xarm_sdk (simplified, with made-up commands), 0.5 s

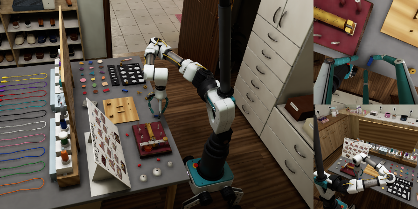R 365 -180 50, 0 0 -100, -15 -99 0, 55, tips 0 -34 199, 29 16 200, -29 17 200. Base. Camera 758 982 1228, -23 -71 -67, -96 26 6
arm.set_servo_cartesian([364.7, -179.9, 49.9, -179.8, -0.1, -8.9])
arm.set_gripper_position(265)
arm.move_thumb(0.0, -33.8, 199.5)
arm.move_index(29.0, 16.5, 199.8)
arm.move_middle(-29.3, 16.9, 199.6)
base.move(0.0, 0.0, 0.0)

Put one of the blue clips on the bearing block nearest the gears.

arm.set_servo_cartesian([361.0, -187.2, 43.4, -179.9, 0.1, -4.2])
arm.set_gripper_position(264)
arm.move_thumb(0.0, -34.2, 199.4)
arm.move_index(28.8, 16.2, 199.7)
arm.move_middle(-30.1, 17.3, 199.3)
base.move(-0.1, 0.1, 0.0)
